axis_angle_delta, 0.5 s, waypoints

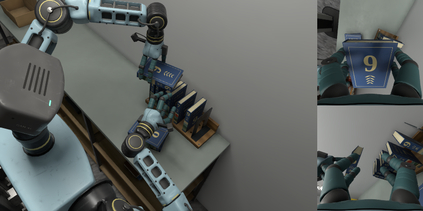R 489 -7 1046, 96 26 -1, 9 -37 -92, 50, tips 19 -33 131, 19 33 131, -19 33 131, -19 -33 131. L 531 121 1098, 0 0 -100, 94 34 0, 99, tips 19 57 132, 19 -58 132, -19 -58 133, -19 57 132. Base. Camera 34 -370 1748, 47 41 -78, 72 -69 7

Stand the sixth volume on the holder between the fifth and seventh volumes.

right position: -1.0 2.5 3.7; rotation: 0.94 0.27 0.21 23.0; gripper: 5.0; index: 0.0 0.0 0.0; middle: 0.0 0.0 0.0; ring: 0.0 0.0 0.0
left position: 0.0 0.0 0.1; rotation: -0.78 -0.37 0.50 0.4; gripper: 8.5; thumb: 0.0 -3.3 0.2; index: 0.0 5.5 -0.4; middle: 0.0 5.5 -0.3; ring: 0.0 -5.5 -0.5
base: 0.0 0.0 0.0
